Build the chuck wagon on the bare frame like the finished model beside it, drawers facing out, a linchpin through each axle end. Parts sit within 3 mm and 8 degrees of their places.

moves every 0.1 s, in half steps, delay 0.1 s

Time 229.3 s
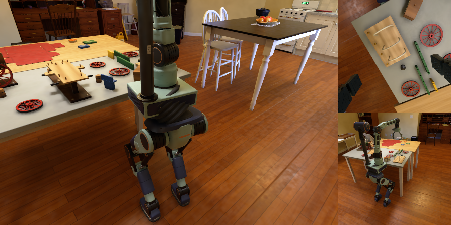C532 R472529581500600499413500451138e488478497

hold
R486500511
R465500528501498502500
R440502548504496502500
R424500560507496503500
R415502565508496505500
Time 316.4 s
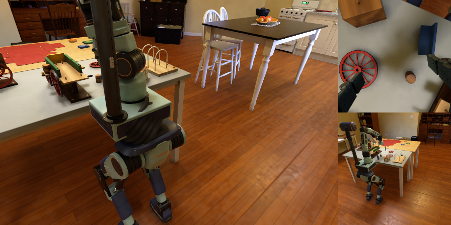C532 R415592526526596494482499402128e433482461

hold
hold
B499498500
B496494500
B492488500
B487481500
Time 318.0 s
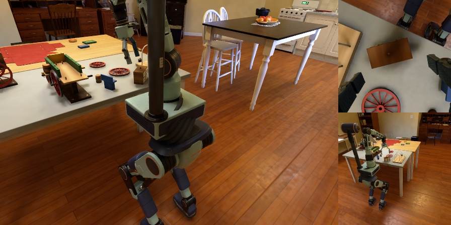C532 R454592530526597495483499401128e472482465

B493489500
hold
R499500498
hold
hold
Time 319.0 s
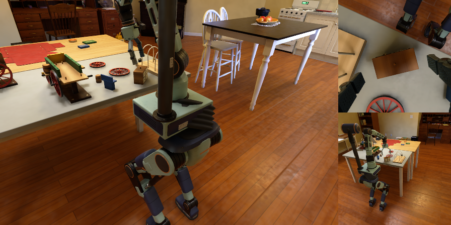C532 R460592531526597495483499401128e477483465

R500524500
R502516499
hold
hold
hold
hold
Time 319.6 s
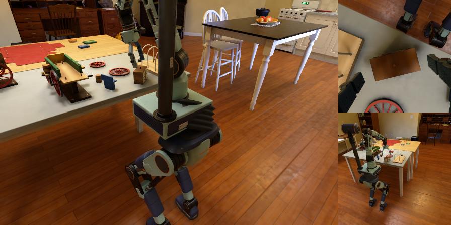C532 R460597531526596495483499401128e475484467

R503518501
R504538500
R506546499
R506544499
R504532500
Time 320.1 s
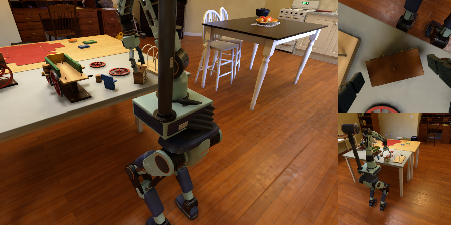C532 R461604530526596495483499401128e472485468

R503520501
R500508500
hold
hold
R500500500500500500468
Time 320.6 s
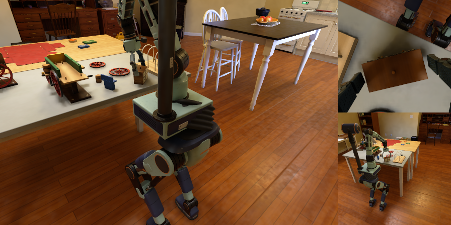C532 R461608530526596495483499401128e470486470

hold
hold
hold
hold
hold
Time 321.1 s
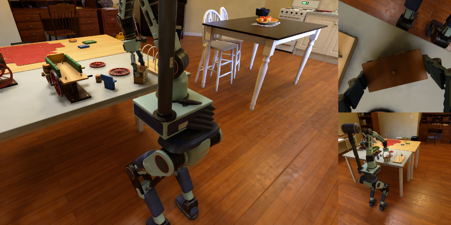C532 R461608530526596495483499401107e470486470

hold
hold
R500476500
R500446500
R495418499500504500500
R486400497500510500500
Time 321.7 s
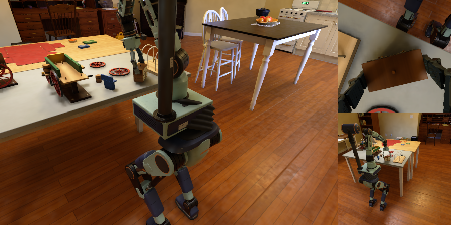C532 R461603530526597495483499401107e473485468

R475392497500512500500
R465396496500514500500
R451400492500516500500
R441410487500516500500e486502492
R429418482500516500500e473508493
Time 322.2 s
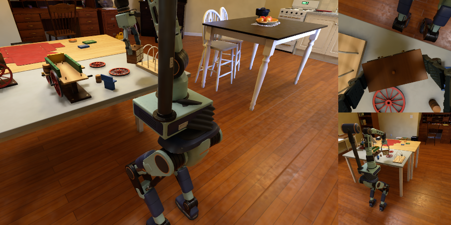C532 R453575529524597493471500404107e482481464

R417428475500516500500
R411442469500516500500
R409452461500516500500
R406462452498516501500
R407472446498516501500
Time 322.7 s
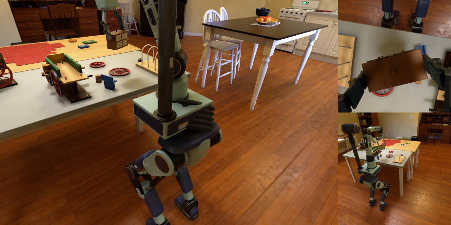C532 R431556522523597490457501410107e473484462

R412480439500516500500
R416488429501516502500
R423494423499516503500e468514477
R427496418498516501500
R434498414498516501500
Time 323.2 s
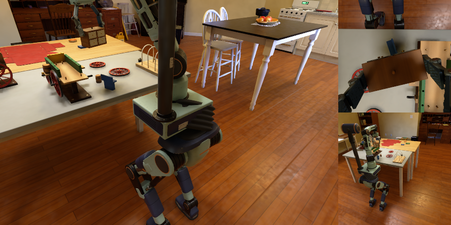C532 R409552505521597487445501417107e462489459

R439502411498514501500
R449508412498514501500
R458520423498514501500
R473546447498512501500
R485572467497512499500
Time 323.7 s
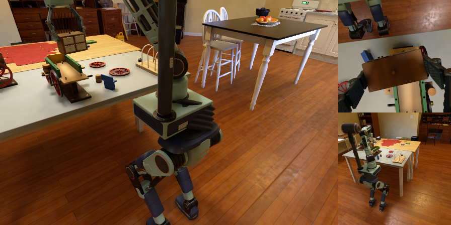C532 R392554479519597483432501426107e457491452

R492586484497514499500
R496584493500512500500e489506486
R498566497500510500500
R499542498500506500500
R501520502
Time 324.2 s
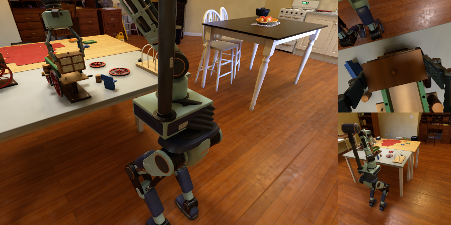C532 R389574474518596480424501435107e454493449

hold
hold
hold
hold
R500502500503502501500
R499508498
